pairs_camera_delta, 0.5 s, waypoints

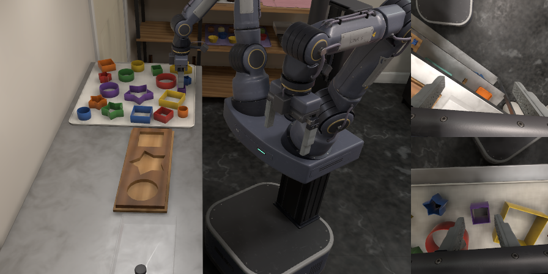R -96 -217 1586, -5 80 59, 6 60 -80, 47. L 184 -4 928, -4 80 60, 54 52 -66, 110. Base. Camera 833, 4 -80 -60

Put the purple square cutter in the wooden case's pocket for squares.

R: position x=+3 y=+4 z=+0 rotation rx=+0.1 ry=-1.2 rz=-0.9 | L: position x=+0 y=+0 z=+0 rotation rx=+0.0 ry=+0.0 rz=+0.1 | base forward=+0 left=+0 turn_left=+0.0
